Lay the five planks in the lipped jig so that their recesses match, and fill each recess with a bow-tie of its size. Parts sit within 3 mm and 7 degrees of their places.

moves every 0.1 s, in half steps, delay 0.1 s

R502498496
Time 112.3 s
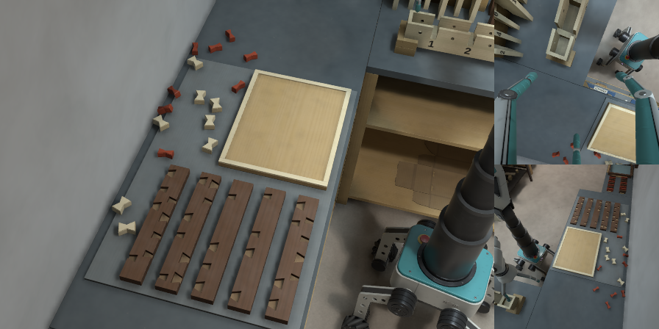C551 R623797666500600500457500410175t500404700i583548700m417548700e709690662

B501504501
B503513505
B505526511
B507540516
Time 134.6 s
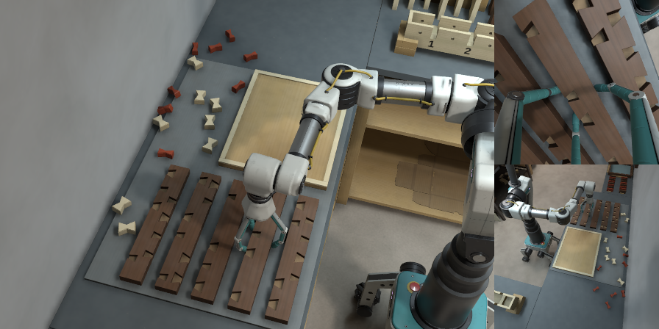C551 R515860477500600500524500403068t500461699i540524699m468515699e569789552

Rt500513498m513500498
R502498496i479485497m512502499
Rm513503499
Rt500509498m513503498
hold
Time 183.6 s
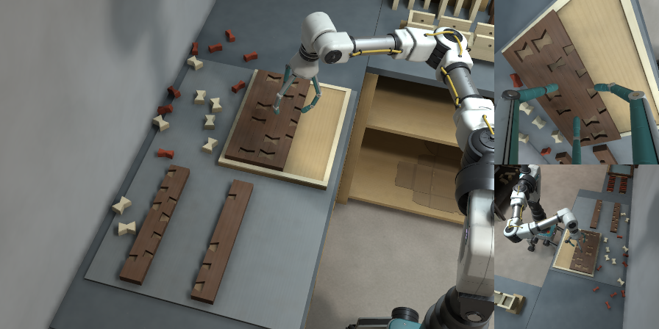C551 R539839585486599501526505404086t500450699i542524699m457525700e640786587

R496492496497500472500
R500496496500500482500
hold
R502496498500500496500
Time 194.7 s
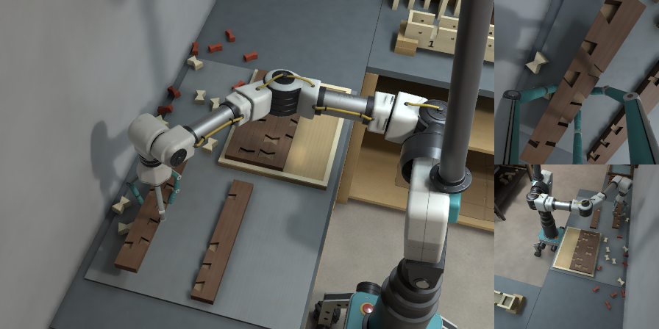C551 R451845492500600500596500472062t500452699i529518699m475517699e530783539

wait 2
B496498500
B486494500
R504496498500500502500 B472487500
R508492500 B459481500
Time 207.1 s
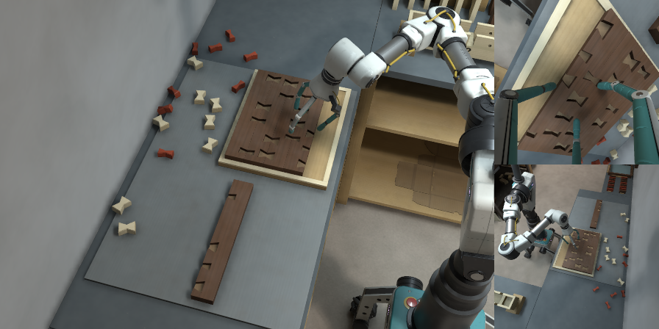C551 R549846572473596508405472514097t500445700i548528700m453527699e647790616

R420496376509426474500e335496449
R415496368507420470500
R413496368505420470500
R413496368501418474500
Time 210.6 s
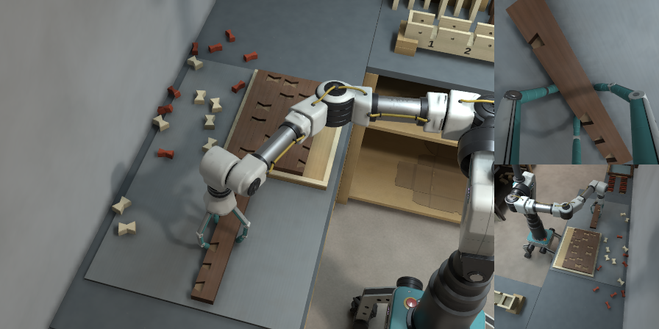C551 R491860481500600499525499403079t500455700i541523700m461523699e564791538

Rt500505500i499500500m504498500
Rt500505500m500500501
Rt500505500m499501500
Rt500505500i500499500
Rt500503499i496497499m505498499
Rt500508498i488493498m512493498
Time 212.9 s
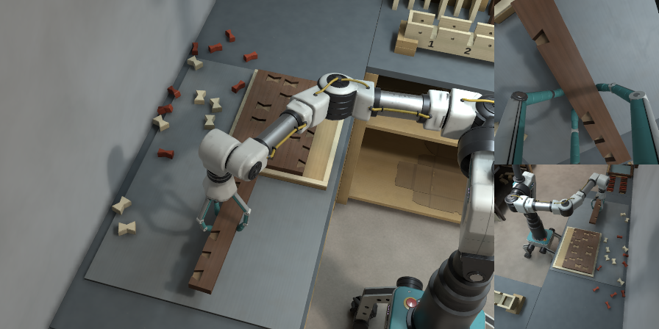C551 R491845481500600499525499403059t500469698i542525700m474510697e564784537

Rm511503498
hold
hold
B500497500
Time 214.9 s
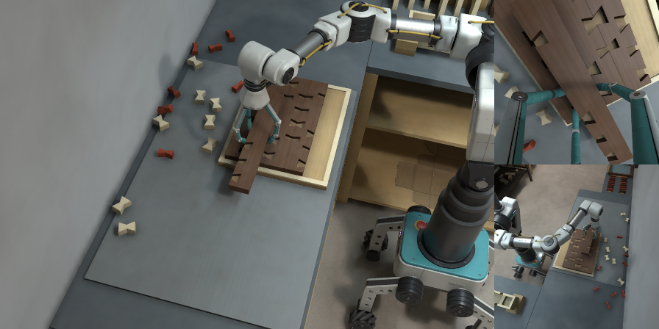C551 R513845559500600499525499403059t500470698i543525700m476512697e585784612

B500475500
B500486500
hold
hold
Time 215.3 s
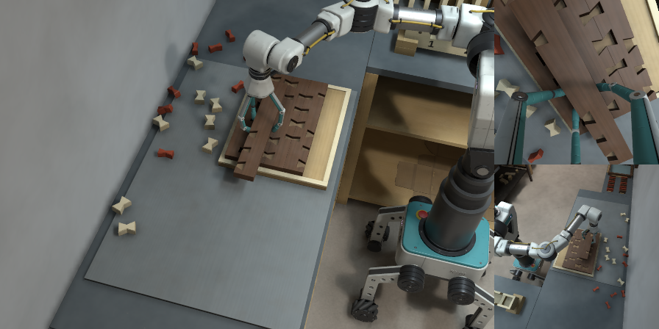C551 R516844568500600499525499403059t500470698i543525700m476512697e588784622

hold
hold
hold
R508496504 B500500500
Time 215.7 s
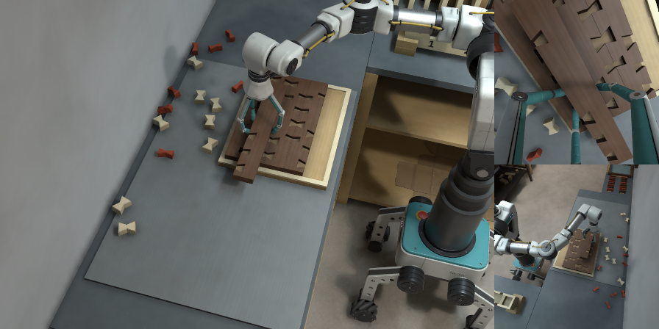C551 R515845566500600500525500403059t500470698i543525700m475512698e588784623

R516496502
R534496503498500498500t500505499i476487496
R556496505498498496500
R584496512496498494500
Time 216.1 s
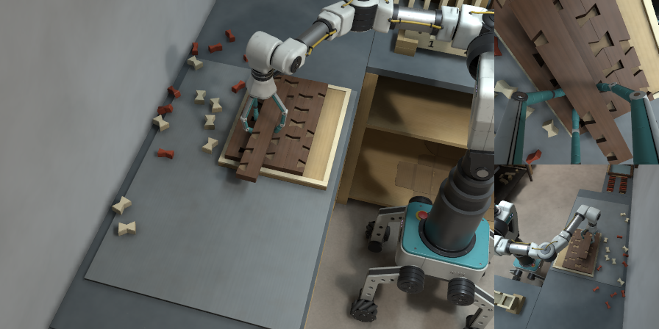C551 R519845567500600499525499403059t500470698i543526700m475512698e589784625

R606496514496498492500
R620496518494498490500e530518587
R624496518494498490500e532516583
R626496518494498490500e536514581
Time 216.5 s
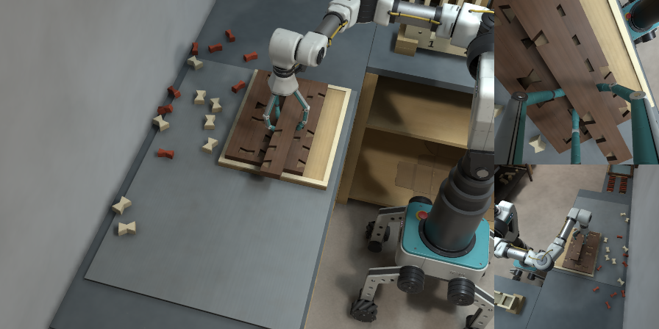C551 R539845570504600496526495404059t500470698i543526700m475512698e594788643

R626496518494498488500e535516575
R622496518494498488500e537516569
R614498516i476486496m512504498e535516561
R594500512496500492500e531514549
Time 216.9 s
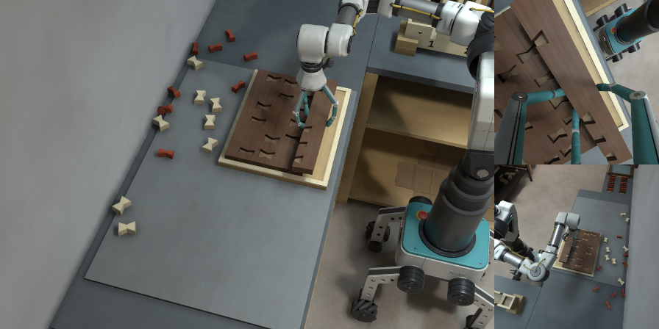C551 R558845573509599493527491404059t500470698i543526700m475512698e599790653

R572506507498500492500
R540508503498500494500
R520510500
R508506498
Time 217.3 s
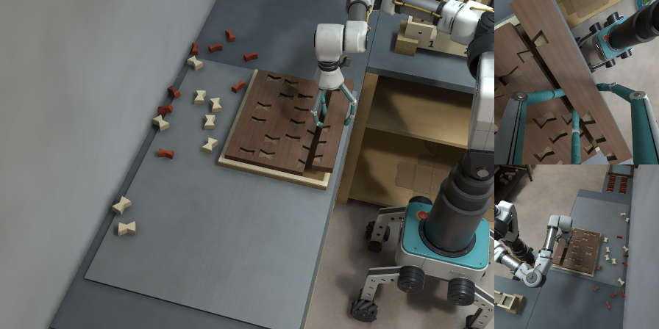C551 R570846575512599491526488404059t500470698i543526700m475512698e604792660

R504504498
hold
hold
hold
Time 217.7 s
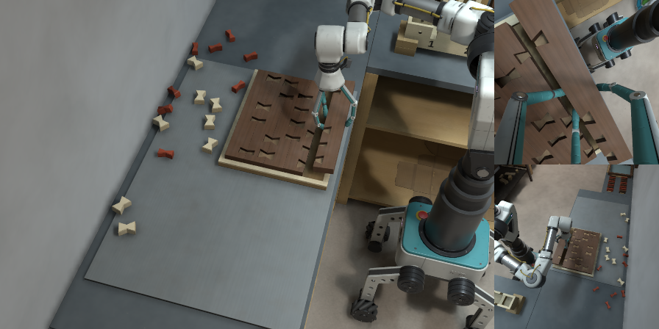C551 R570847575512599491526488404059t500470698i543526700m475512698e604793661

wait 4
R500496496
R498498496
R496504494
R494510494500500498500
R496518494
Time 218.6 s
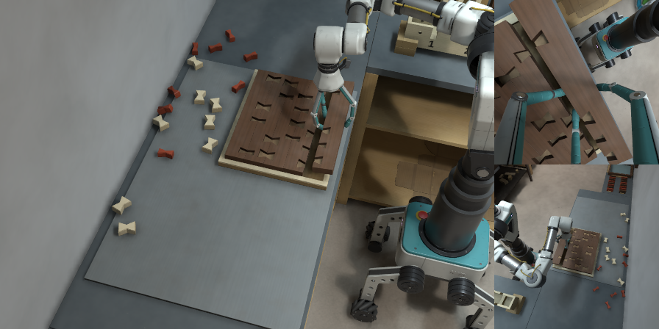C551 R570848574512599491526488404059t500470698i543526700m475512698e604793660

R498522496
R500520498
R500516498
R500508500
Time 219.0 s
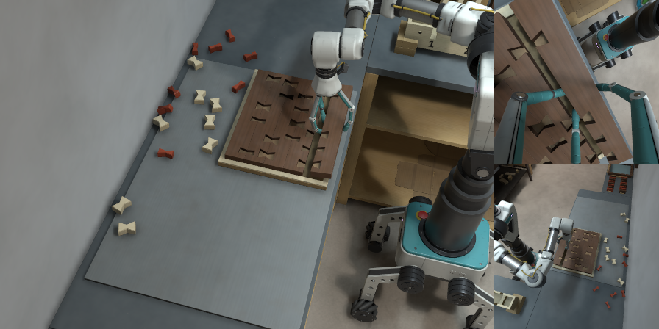C551 R569852574513599491526488404059t500470698i543526700m475512698e604796660

R502504502
R502498504
R504498506
R504500502
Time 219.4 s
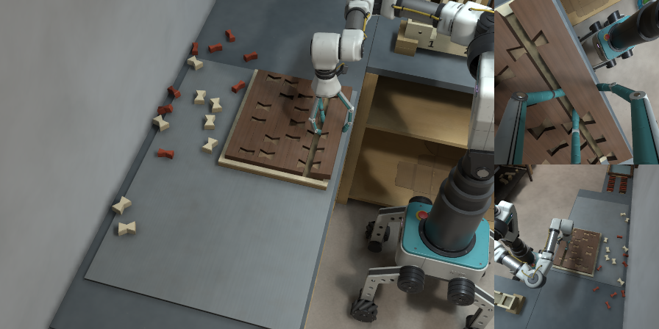C551 R569853575513599491526488404059t500470698i543526700m475512698e604797660

R502504500502500500500
R502504496504500498500
R500504496t501504500i476486496
R502500496504500498500
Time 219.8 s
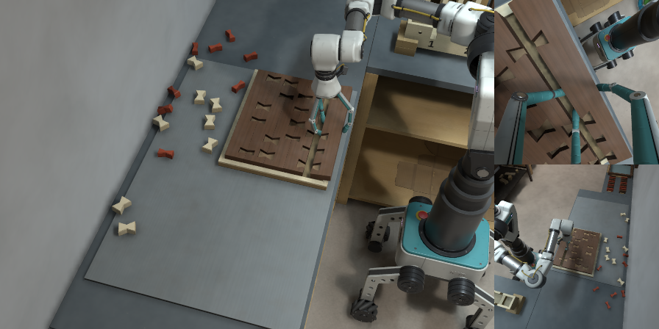C551 R569854575514599492526489404059t500470698i543526700m475512698e604797660

hold
R502498498
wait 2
R502500498t500502500i488493499m506502499
Rt500499500i500499500m500499500
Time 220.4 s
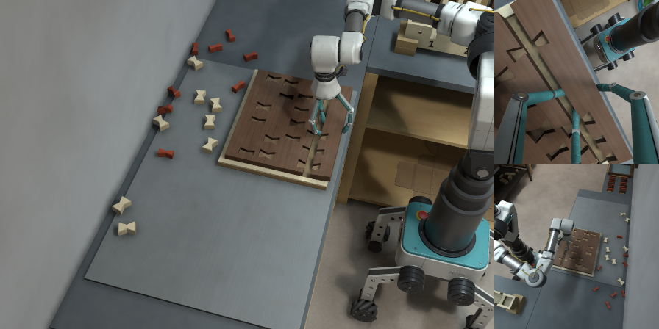C551 R569855575514599494526490404059t500470698i543526700m475512698e603797659

Ri501500500m499501500
Rt500498500i501500500m498501500
Rt500497500i501501500m498502500
Rt500496500i501501500m498502500
Rt500483501i507503500m489508501
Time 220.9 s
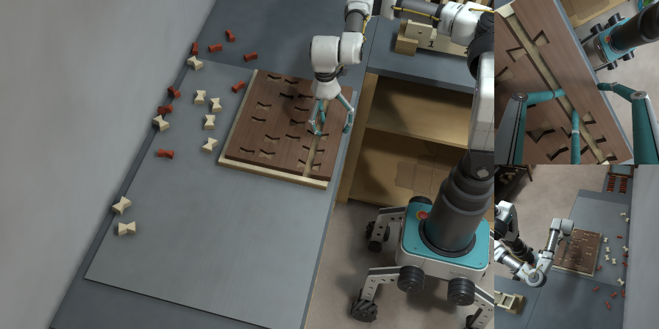C551 R569855575514599493526490404063t500470698i546528700m472513698e603797659

Rt500476501i509504499m485511501
Rt500475501i506502499
Rt500480501i501500499
R498502502t500483501i497498500m497502500
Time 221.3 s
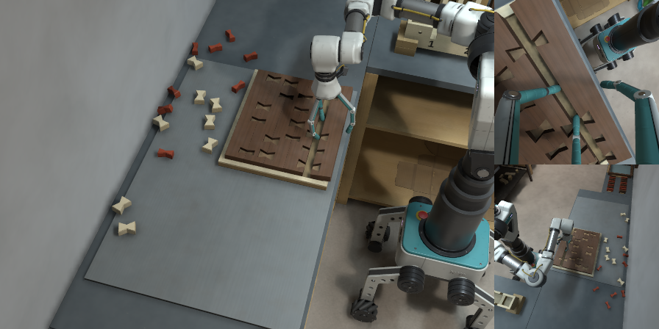C551 R570854575514599493526490404090t500455698i553531699m459523699e603797659

Rt500484501i497498500
Rt500494501i496497501
Rt500498501i495497501
R498504504500500502500t500499500i495497500
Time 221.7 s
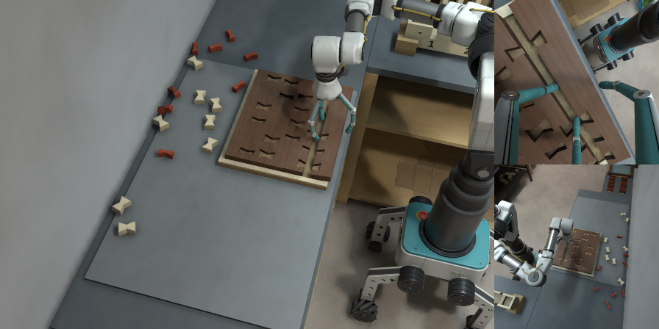C551 R570854574514599494526490404091t500451699i550529699m458525699e603796659

R500502502500500506500i496498500
R502496500502500514500t500498500i499500499m500499500
R504490498504500524500t500502500i494497500m506496500
R506484498509500534500t500504500i492495500m508495500
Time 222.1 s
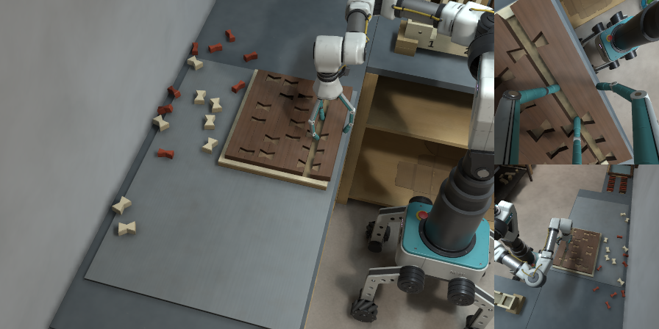C551 R570854575509599495526493404085t500454699i545526699m458525699e604796660

R508480496511500540500t500495500i498499500m498501500
R508480494511500540500t500494501i499499500
R510482494511500540500
R510484494511500538500
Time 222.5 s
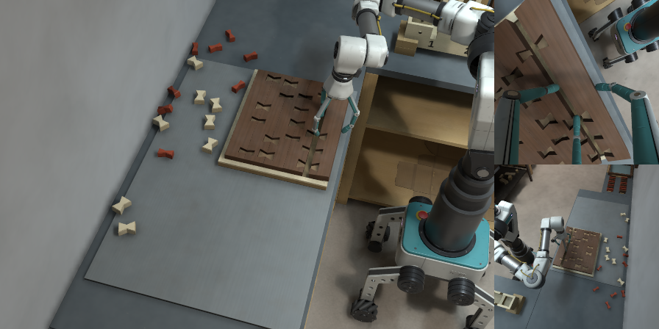C551 R569852575489599500527503404085t500452699i544525700m459524699e604794661

R510486496509500532500i499499500
R504490496506500522500
R496496498
R488500502
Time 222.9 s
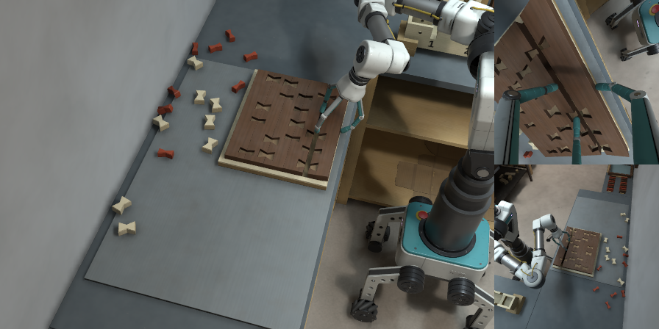C551 R569849575470595505525513404087t500450700i544525700m457525699e604793661

R482502502i498499500
R482502504
R486502502
R490502500i495497500
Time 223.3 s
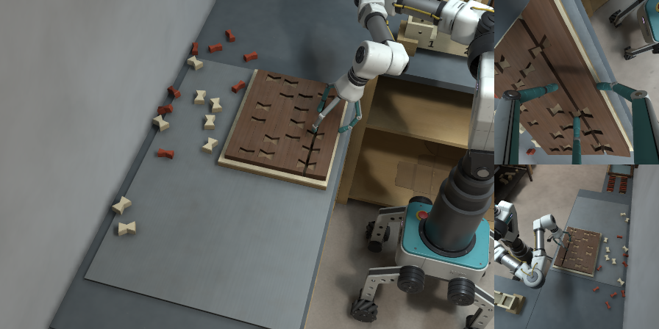C551 R566850576469595506525514404089t500450700i546527699m457525699e604793661

R496500500
Ri494496500
hold
Ri495497500
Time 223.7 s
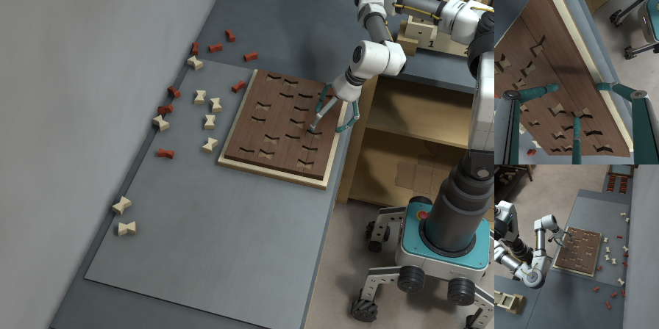C551 R565850576469595506525514404087t500450700i544525699m457525699e604793661

hold
hold
R504498496e502494504
R508494496
R510482494
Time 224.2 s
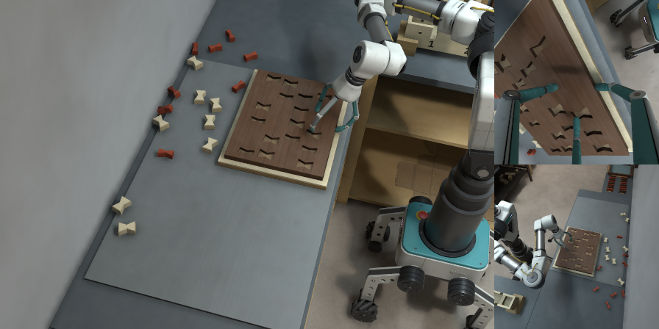C551 R566850576468595506525514404086t500450700i543525700m457525699e604793661

R508470496t500503500i498499500m502498501
R502458500498504500500t500508500i501501500m507496501
R498458506496510500500t500512499i502501500m510494500e508458512
R486466522492526500500t500512500i502501500m511494500e516452524
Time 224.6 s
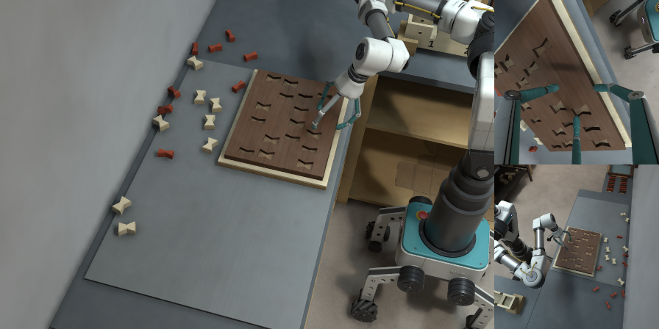C551 R567845576468595506524514404077t500456700i541524700m462522700e604788661

R477480536486544498500t500512500m511494500e525468534
R465490555480562496500t500512500m510494500
R457496565476576496500t500513500m511494500
R453498573474584497500t500503499i494497500m504498499
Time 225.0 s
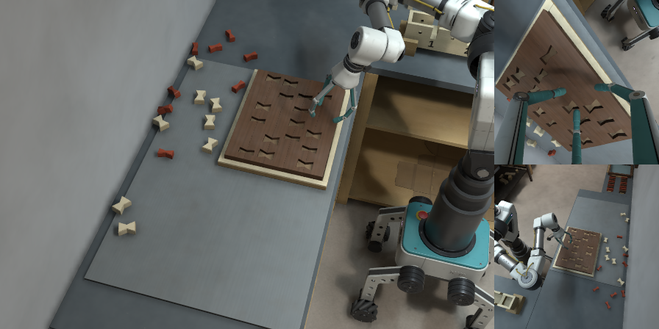C551 R563842582470595506502507400059t500470700i542524700m474515700e607784665

R451498575474588497500t500506498i486492498m508495497
R451498575476588496500t500502500i497498500m502498500
R453498575476588496500i497498500
R453498575478588496500t500500501i495497501e527508527
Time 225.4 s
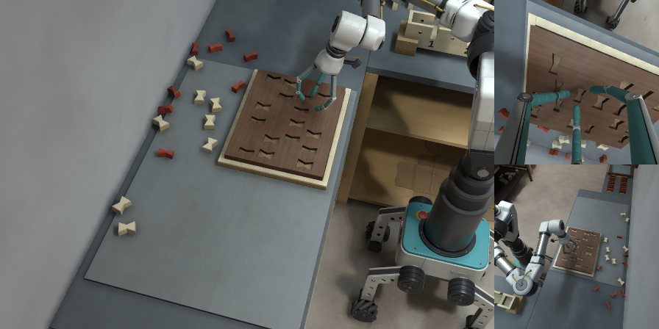C551 R554842597476597504447491416041t500479699i534520699m482510699e614788673

R451496575480588496500i490494500
R451496575482588496500i490494500
R451496575482590494500i490494500
R451498575482590494500t500504499i497498499m505498499
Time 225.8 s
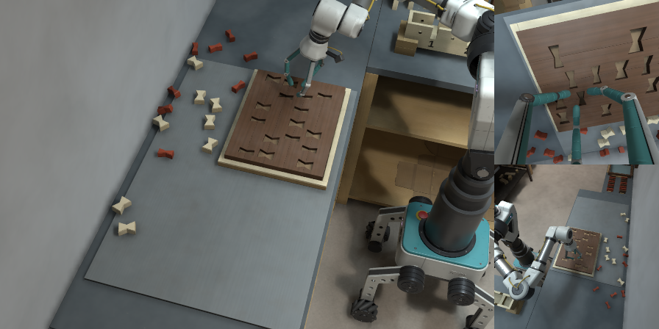C551 R547842608481598504415485450035t500479699i525515699m481510699e617789676

R451496575484590494500t500500501i499500500m501500500
R453498573486590494500t500499500i499500500e504500502
R453496575488590496500i497498501
R453496575488590496500
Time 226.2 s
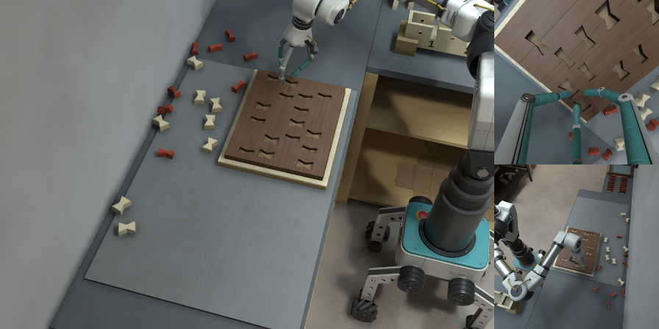C551 R538842622486599502401486504030t500480700i521512699m483510699e618790677

R451498575490590494500
R451498575490590494500
R451498573492590494500
R453496575494590494500e478492478
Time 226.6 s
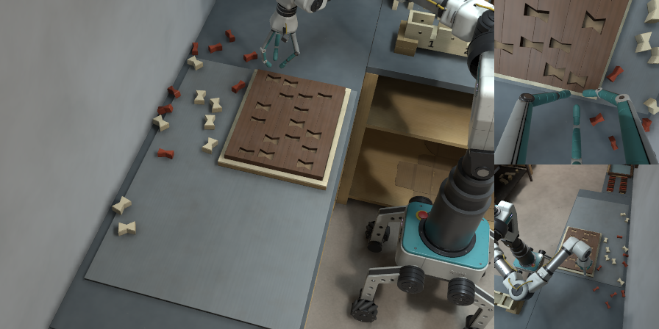C551 R529842637492600501421493561028t500479699i518510700m483510699e616789675

R453496575494590492500e473488473
R451496573496590492500e467486465
R453498569498586494500e465488461
R461506559500574496500
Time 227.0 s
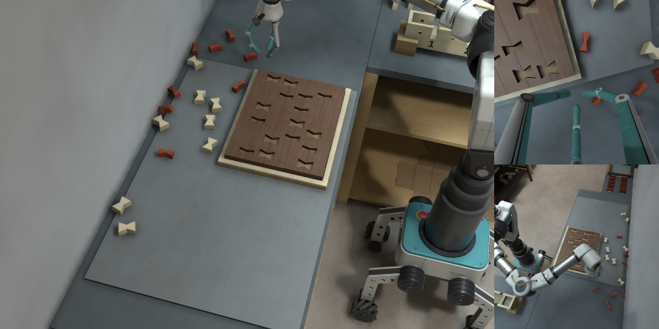C551 R522842649497600500458499591028t500479699i518510700m483510699e612787671

R471514547500558496500
R485528528500536498500
R492540514500518500500
R498546502502506500500
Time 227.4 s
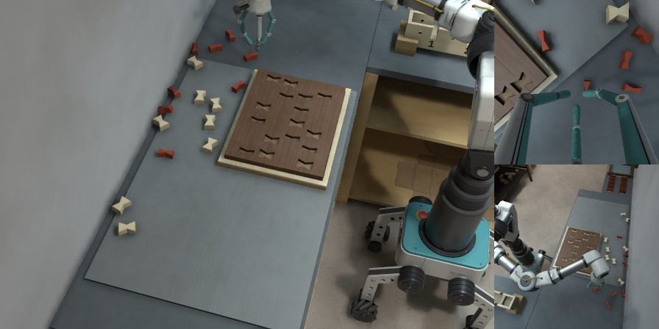C551 R516844658500600499495501600028t500479699i518510700m483510699e607787665

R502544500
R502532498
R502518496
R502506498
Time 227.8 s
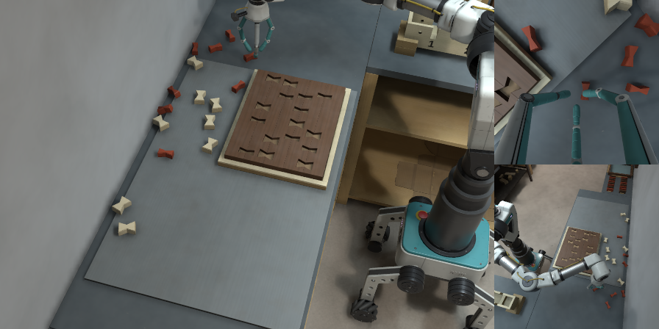C551 R516853659501600500498500600028t500479699i518510700m483510699e607791665

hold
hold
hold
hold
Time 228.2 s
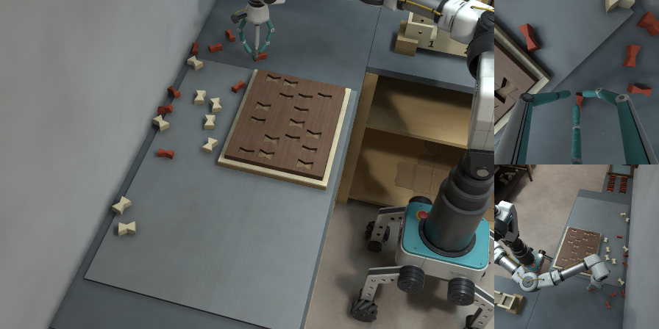C551 R516854659500600500498500600028t500479699i518510700m483510699e607792665

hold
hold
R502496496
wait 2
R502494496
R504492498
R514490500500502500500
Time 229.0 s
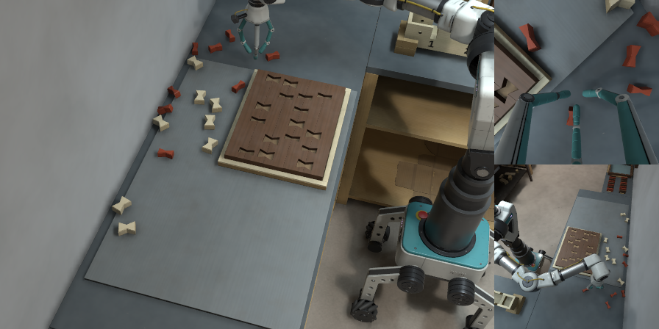C551 R516853658500600500498500600028t500479699i518510700m483510699e607792665

R528490505500506502500
R552492515500510502500
R572494523500514500500e563508565
R583498526500514500500e569508569
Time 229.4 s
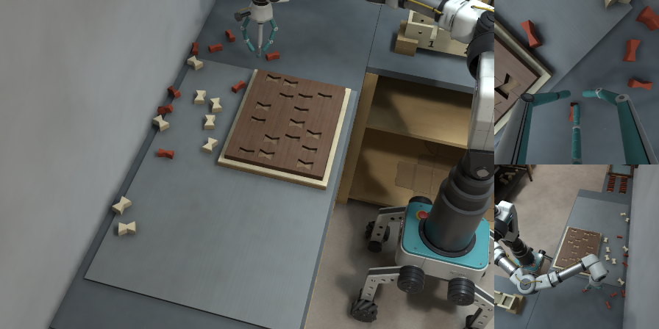C551 R519852660500600500501500600028t500479699i518510700m483510699e611792670

R580500524500514500500
R560504517498510500500
R536504509
R514502502
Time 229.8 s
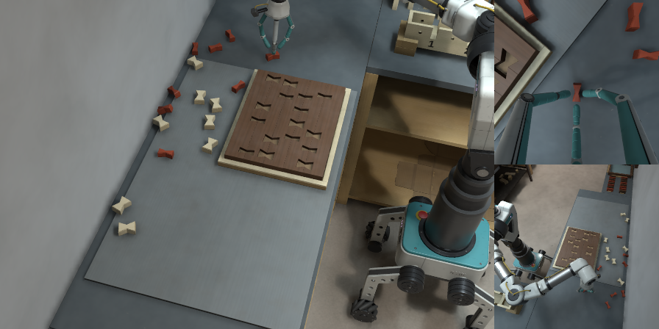C551 R533853664499600500509500600028t500479699i518510700m483510699e623794681

R504502498500502498500
hold
hold
R502496498
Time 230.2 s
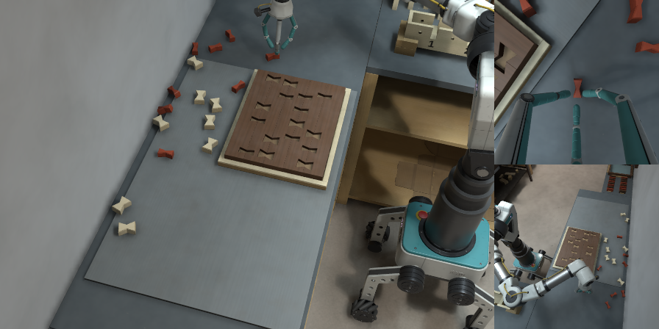C551 R534853665500600500510500599028t500479699i518510700m483510699e624794682

hold
R502496498
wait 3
R502500500502504500500
R500508500502506500500
R500516500502508500500
R500526498
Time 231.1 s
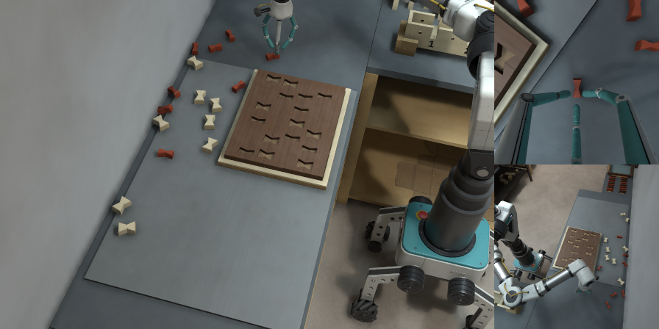C551 R534854665500600500512500599028t500479699i518510700m483510699e624794682

R502530498t500502500i497498499m502499500
R502524498t500504500i495497499m504498500
R502514498i495498500
Rt500504500i496498500m504498500
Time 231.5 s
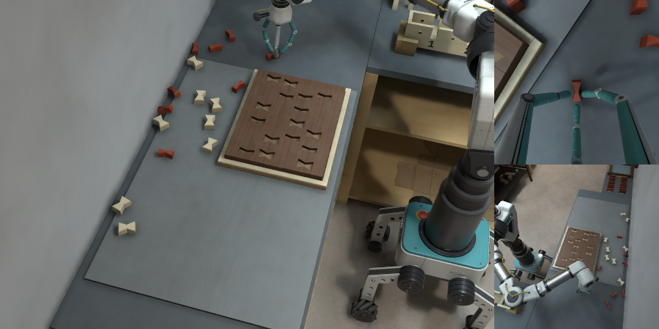C551 R534859665500600500514500599024t500481699i516509699m484509699e625797682

Rt500504500i496498500m504498500
R502498498t500504500i496498500m504498500
Rt500504500i496498500m504498500
Rt500501499i498498499m502498499
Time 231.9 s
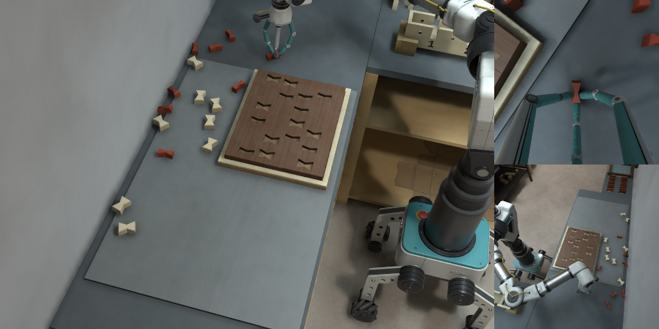C551 R534860665500600501514499599014t500486699i511507700m489506700e625797682

Rt500505498i493495497m507496497
R502492498t500509496i488492494m512493494
R502482498t500511496i487492494m513493494
R502458498t500510497m512493495
R502436496
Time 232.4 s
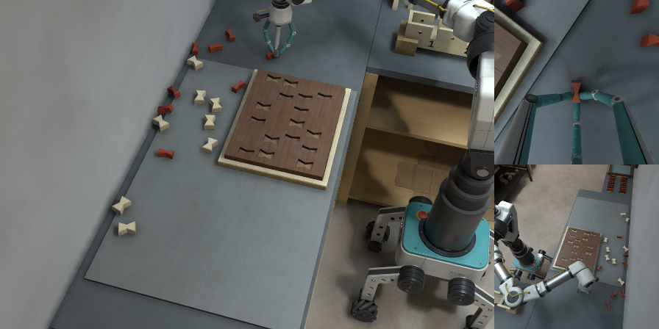C551 R534859665500600501514499599011t500487698i510506699m491506698e625797682

R502416492500496500500e492462496
R504412482500490500500
R507428458500474500500
R513452430500458500500
